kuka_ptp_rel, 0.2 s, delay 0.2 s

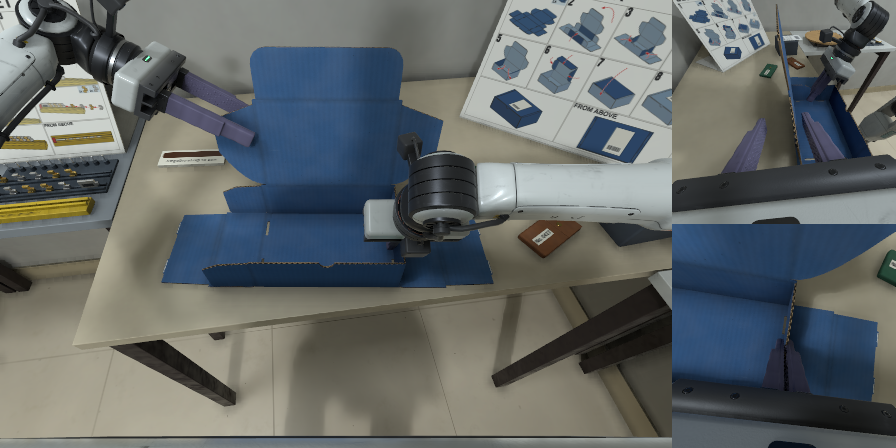R joints 75 34 -94 117 -129 83 86, 454 -102 818, 37 0 -93, 0 -100 0, 3. L joints 67 36 -54 58 -59 86 -67, 571 136 973, -6 -86 -51, -99 -2 16, 58. Torso joints 339. Base. Head 0 54. Camera 142 0 1298, 59 0 -81, 0 -100 0

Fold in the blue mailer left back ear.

R: GRIP(0.0)
L: PTP_REL {A1 -0.94, A2 3.54, A3 -0.45, A4 0.79, A5 -2.36, A6 0.10, A7 -2.13}
